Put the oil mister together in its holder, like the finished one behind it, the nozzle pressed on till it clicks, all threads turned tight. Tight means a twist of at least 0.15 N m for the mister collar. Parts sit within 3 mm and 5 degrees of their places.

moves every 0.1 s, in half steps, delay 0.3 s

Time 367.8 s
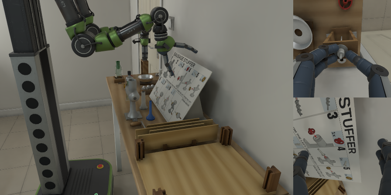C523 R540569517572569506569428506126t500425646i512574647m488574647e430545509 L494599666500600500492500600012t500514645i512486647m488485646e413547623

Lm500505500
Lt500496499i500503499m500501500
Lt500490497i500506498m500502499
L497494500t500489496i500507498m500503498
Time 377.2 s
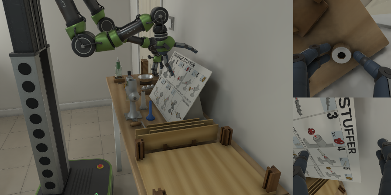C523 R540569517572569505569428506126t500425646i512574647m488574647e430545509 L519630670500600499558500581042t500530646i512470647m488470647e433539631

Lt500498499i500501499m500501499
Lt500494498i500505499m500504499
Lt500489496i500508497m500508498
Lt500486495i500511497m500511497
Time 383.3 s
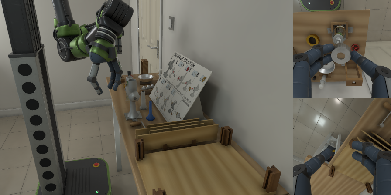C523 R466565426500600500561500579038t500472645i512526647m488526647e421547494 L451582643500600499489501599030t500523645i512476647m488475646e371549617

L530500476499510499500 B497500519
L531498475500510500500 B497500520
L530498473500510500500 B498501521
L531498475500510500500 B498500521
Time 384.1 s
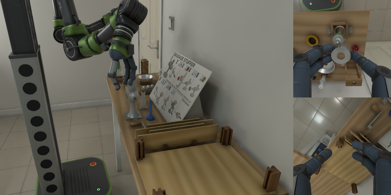C523 R478565437500600500552500585038t500472645i512526647m488526647e426547499 L451582643500600499489501599030t500523645i512476647m488475646e370550618

L536500471500512500500 B497500524
L536500471500512500500 B497500524
L537500469500512500500 B497500524
L537498469499512499500 B497500524
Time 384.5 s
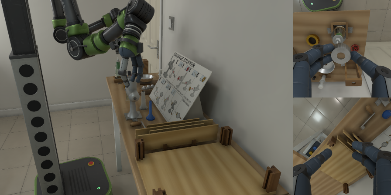C523 R485565444500600500546500589038t500472645i512526647m488526647e429547503 L451582644500600499488501599030t500523645i512476647m488475646e370550618

L538498468499512499500 B497500525
L538498468499512499500 B497501525
L538498468500512500500 B497500526
L538498468500512500500 B497500526
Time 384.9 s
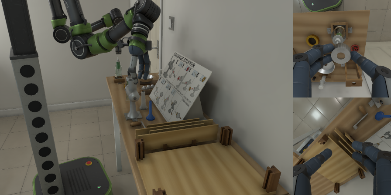C523 R492565452500600500540500592038t500472645i512526647m488526647e431547506 L451582643500600499489501599030t500523645i512476647m488475646e370550618

L540498466501512499500 B497500526
L540500466500512497500 B497501526
L541500468499512499500 B497500526
L541500468499512499500 B497500526
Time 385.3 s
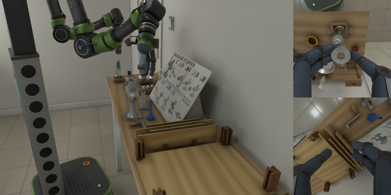C523 R498565461500600500533500594038t500472645i512526647m488526647e434547511 L451582644500600499488501599030t500523645i512476647m488475646e370549617

L541498468500514500500 B497500526
L541498465500514500500 B497501527
L540498466500514500500 B496500527
L540498466499512499500 B496500527
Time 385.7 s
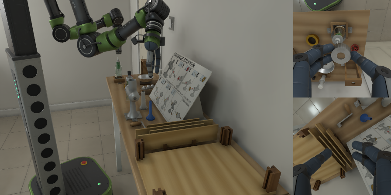C523 R504565470500600500526500597038t500472645i512526647m488526647e436547515 L451582644501600499488501599030t500523645i512476647m488475646e370548616

L540498466499512499500 B497500527
L540498464499512499500 B497500527
L541500465500512500500 B497500527
L543498466500512500500 B497500526
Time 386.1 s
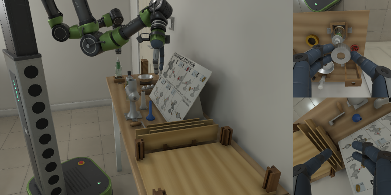C523 R509565480500600500518500598038t500472645i512526647m488526647e438547520 L450582644500600499488501599030t500523645i512476647m488475646e369547615

L540498466500512500500 B497501526
L540498466501514499500 B496501526
L539498465501514499500 B496500527
L540498466500512497500 B497500526
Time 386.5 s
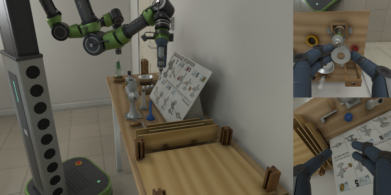C523 R514565491500600500510500599038t500472645i512526647m488526647e439547525 L451582644500600499488501599030t500523645i512476647m488475646e369545614

L540498466499512499500 B497500526
L541500468499512499500 B497500525
L538498468500512500500 B497500525
L538498468500512500500 B497500525
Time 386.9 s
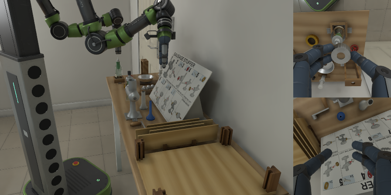C523 R517565501500600500503500600038t500472645i512526647m488526647e440547530 L450582644501600499488501599030t500523645i512476647m488475646e369544612

L537498466500512500500 B497500525
L536498468500512500500 B497500525
L536498468499512499500 B497501524
L537498469499512499500 B497501524
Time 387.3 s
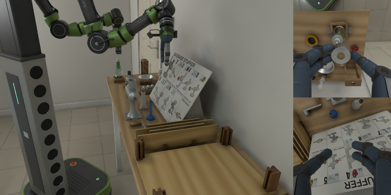C523 R520565512500600500495500600038t500472645i512526647m488526647e441547535 L451582644500600499488501599030t500523645i512476647m488475646e369542611

L536498471499512499500 B497500523
L534498469500510500500 B497500523
L534498469500510500500 B497500522
L533498471501510499500 B498500522
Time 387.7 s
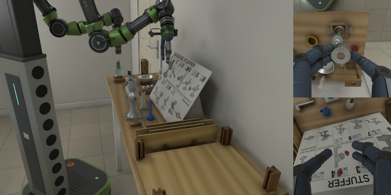C523 R521565522500600500488500599038t500472645i512526647m488526647e441547539 L450582644500600499488501599030t500523645i512476647m488475646e368540609

L531498472501510499500 B498500521
L531498475500510500500 B498500521
L531498475500510500500 B497500520
L530498473499510499500 B497500520
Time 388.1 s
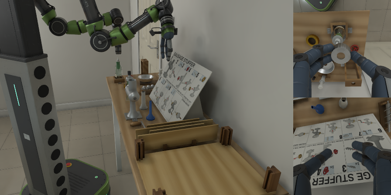C523 R522565531500600500482500598038t500472645i512526647m488526647e442547544 L450582644500600499488501599030t500523645i512476647m488475646e369537607

L530498473499510499500 B497501519
L527496473499508499500 B498501519
L526498475500508500500 B498500518
L526498478501508499500 B498500517
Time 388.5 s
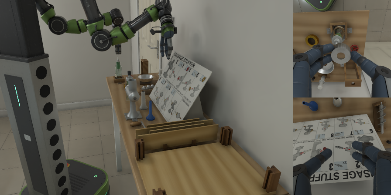C523 R523565540500600500476500597038t500472645i512526647m488526647e441547547 L450582644500600499488501599030t500523645i512476647m488475646e369535606

L527498479501508499500 B498500516
L524498479500508500500 B498500516
L521498479500508500500 B498500516
L521498479500508500500 B498500515
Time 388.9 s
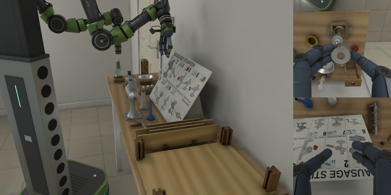C523 R522565548500600500471500596038t500472645i512526647m488526647e441547551 L450582644500600499488501599030t500523645i512476647m488475646e369533604

L520498480 B499500514
L519498482500506500500 B499500513
L519498485500506500500 B498500512
L517498486500506500500 B498500511
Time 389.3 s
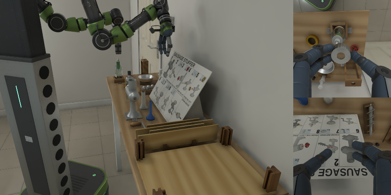C523 R522565554500600500467500594038t500472645i512526647m488526647e440547554 L450582644500600499488501599030t500523645i512476647m488475646e369531603

L516498485 B499500511
L513498485501504499500 B499500510
L513498487500506497500 B499500509
L511498489 B499500508
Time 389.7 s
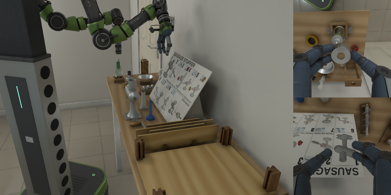C523 R522565559500600500464500593038t500472645i512526647m488526647e440547556 L451582644500600499488501599030t500523645i512476647m488475646e369530602

L510498487500504500500 B499500508
L509498489 B499500507
L507498490500502500500 B499501506
L506498492500502500500 B499501505
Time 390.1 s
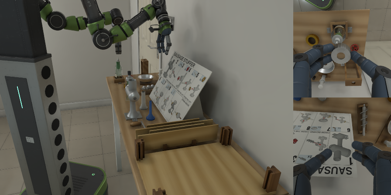C523 R521565563500600500462500592038t500472645i512526647m488526647e440547558 L451582644501600499488501599030t500523645i512476647m488475646e369529601

L504498493500504500500 B499500505
L503498494 B500499504
L503498494
B500500501
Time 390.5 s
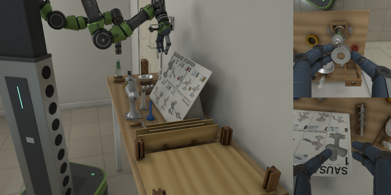C523 R521565565500600500460500592038t500472645i512526647m488526647e439547559 L451582644500600499488501599030t500523645i512476647m488475646e369528601

hold
hold
hold
hold
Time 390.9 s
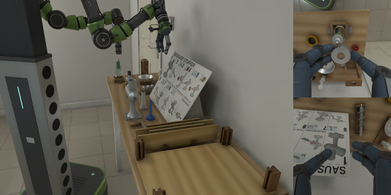C523 R521565566500600500459500591038t500472645i512526647m488526647e439547560 L451582644500600499488501599030t500523645i512476647m488475646e370527601

hold
L499498499
hold
hold
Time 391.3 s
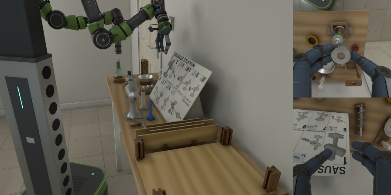C523 R521565566500600500459500591038t500472645i512526647m488526647e439547560 L451582644500600499488501599030t500523645i512476647m488475646e370527601

hold
L494498494500486500500
L493500493500468500500
L490500490500450500500
L490504487500440500500
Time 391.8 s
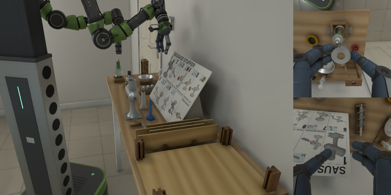C523 R521565566500600500459500591038t500472645i512526647m488526647e439547560 L451582644500600499488501599030t500523645i512476647m488475646e370527601

L489510486497434500500
L489518486497436500500
L490532490499452501500
L492544494500470500500
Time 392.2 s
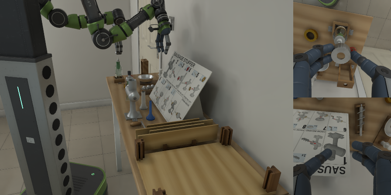C523 R521565566500600500459500591038t500472645i512526647m488526647e439547560 L450583642500600499465501594030t500523645i512476647m488475646e373524601

L494548497
L496544499
L497536497
L497530497500502500500
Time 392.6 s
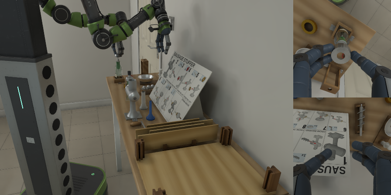C523 R521565566500600500459500591038t500472645i512526647m488526647e439547560 L449588641501600498438502578030t500523645i512476647m488475646e377520602

L497518497500514500500
L496508499500530500500
L499502499500556500500
L499500499500580500500
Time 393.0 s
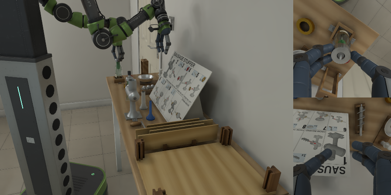C523 R521565566500600500459500591038t500472645i512526647m488526647e439547560 L449595641501600498436502577030t500523645i512476647m488475646e379518603

L499500499500608500500
L499500499501628499500
L499500499500640497500
L499500499500642497500
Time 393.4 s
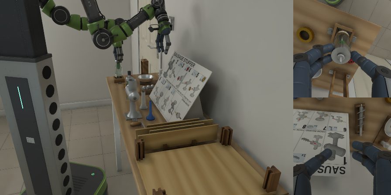C523 R521565566500600500459500591038t500472645i512526647m488526647e439547560 L449596641500600498460502592030t500523645i512476647m488476646e375523601

L499500499501640499500
L500500497501634499500
L500498500501596499500
L500498500500552497500
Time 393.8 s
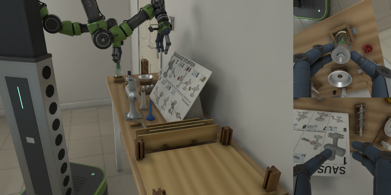C523 R521565566500600500459500591038t500472645i512526647m488526647e439547560 L449596640498600497536503593030t500523645i512476647m488476646e362534599

hold
hold
hold
hold
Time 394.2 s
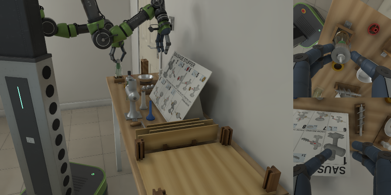C523 R521565566500600500459500591038t500472645i512526647m488526647e439547560 L450596640498600500584502555030t500523645i512476647m488476646e356537599

Lt500489497i500512496
L496500499
L494500500
hold
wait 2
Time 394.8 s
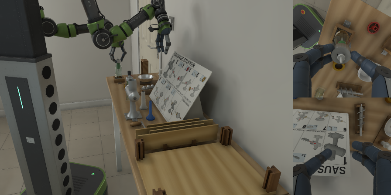C523 R521565566500600500459500591038t500472645i512526647m488526647e439547560 L450596640498600499584502554030t500523645i512477646m488476646e355537600

L499500499500498500500t500491498i500509497m500508498
L499500499499490501500t500497499i500504499m500503499
L499500499497470503500t500501500i500499500m500499500
L497500500494448506500t500502500i500498500m500498500
L497502500490414510500t500503500i500497500m500497500
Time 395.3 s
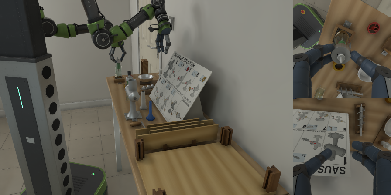C523 R521565566500600500459500591038t500472645i512526647m488526647e439547560 L449596641498600499584502554030t500523645i512477646m488476646e355537600

L499502501486388511500t500504500i500496500m500496500
L499500501483370508500t500507500i500495500m500495500
L497500503484362504500i500496500m500497500
L494498500490360501500t500503500i500497500
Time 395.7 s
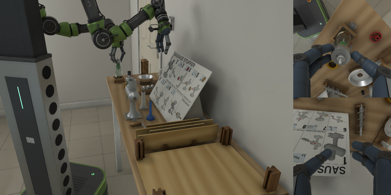C523 R521565566500600500459500591038t500472645i512526647m488526647e439547560 L449597640495600493560508579036t500526645i512474646m488473646e359535600

L492498500496360499500
L493496499500362500500
L494498497500362500500
L494496497500362500500
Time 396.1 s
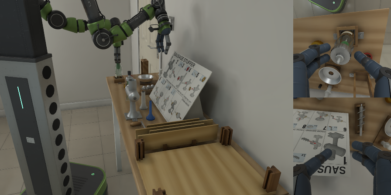C523 R521565566500600500459500591038t500472645i512526647m488526647e439547560 L449597641503598483484518597045t500532645i512470647m488469646e369527603

L494498494500362500500
L494498494500362500500
L496498496499362501500
L496498496499362501500
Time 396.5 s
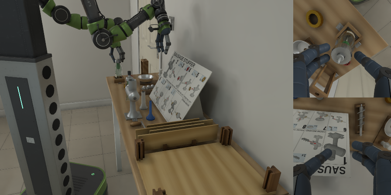C523 R521565566500600500459500591038t500472645i512526647m488526647e439547560 L449597640515598491418518554046t500532645i512469647m488469646e375521606

L496496496499362501500
L497496494500362500500
L499496496500362500500
L499498496500362500500
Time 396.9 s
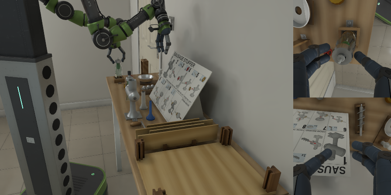C523 R521565566500600500459500591038t500472645i512526647m488526647e439547560 L449597640517598504405518476046t500532645i512469647m488469646e379515610

L499498496499362499500
L500498497499362499500
L500498497499362499500
L500498497499362499500
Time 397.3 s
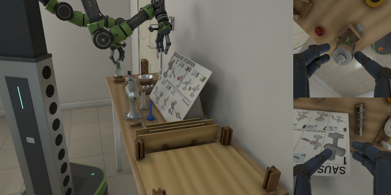C523 R521565566500600500459500591038t500472645i512526647m488526647e439547560 L449597640508598516453518414046t500532645i512469647m488469646e377517611

L500498500500360500500
L500500500500360500500
L499498501500362500500
L500498500500362497500
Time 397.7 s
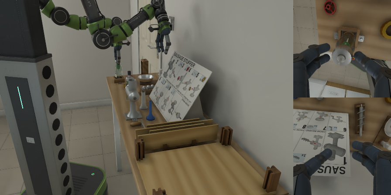C523 R521565566500600500459500591038t500472645i512526647m488526647e439547560 L450597640494598517531518407046t500532645i512469647m488469646e371523610

L499498501500364497500
L499500501501372499500
L499498501501386499500
L499498499501424499500
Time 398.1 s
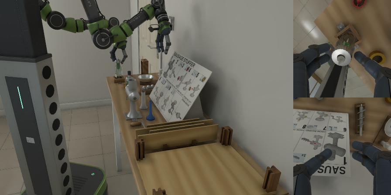C523 R521565566500600500459500591038t500472645i512526647m488526647e439547560 L450597640483598507590518461046t500532645i512469647m488469646e365528607

L499498499501460499500
hold
hold
L497498497
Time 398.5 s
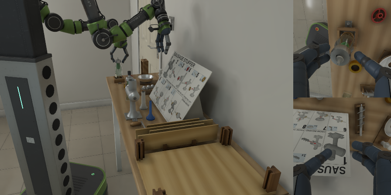C523 R521565566500600500459500591038t500472645i512526647m488526647e439547560 L450597640483598497597517519046t500532645i512469647m488469646e363531605

Lt500496500i500504500m500504500
L496498496499504499500t500488500i500512500m500512500
L496496496499508499500t500488500i500512500
L496496496499518499500t500498500i500501500m500501500
L497498497500534500500t500497498i500501499m500502499
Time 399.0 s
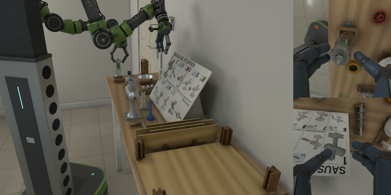C523 R521565566500600500459500591038t500472645i512526647m488526647e439547560 L450597640483598497596517522042t500530646i512471647m488471646e363531604

L496500496500562500500t500491496i500505497m500506497
L496498496500588500500t500489496i500508497m500508497
L496498496500612500500t500488496i500511497m500511497
L496496496500628500500
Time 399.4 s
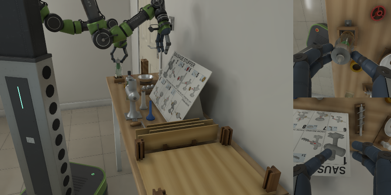C523 R521565566500600500459500591038t500472645i512526647m488526647e439547560 L450597640483599498598517509033t500525645i512475647m488475647e363531605

L496496496500638500500
L496498496499642499500
L496498496499642499500
L494498497499642499500
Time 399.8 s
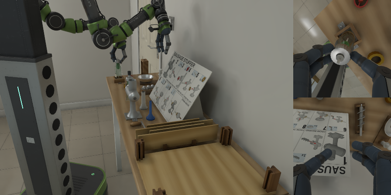C523 R521565566500600500459500591038t500472645i512526647m488526647e439547560 L449597640485598510583518447030t500524644i512476646m488476646e364530607

L494498497500642500500
L493496499500642500500
L493496499500642500500
L494498500500640500500
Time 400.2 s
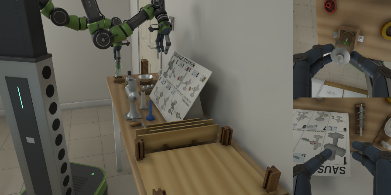C523 R521565566500600500459500591038t500472645i512526647m488526647e439547560 L449597639498598517515517403030t500524644i512476646m488476646e370524610

L494498500500640500500
L494498500500642500500
L494498503500642500500
L496498501501642501500
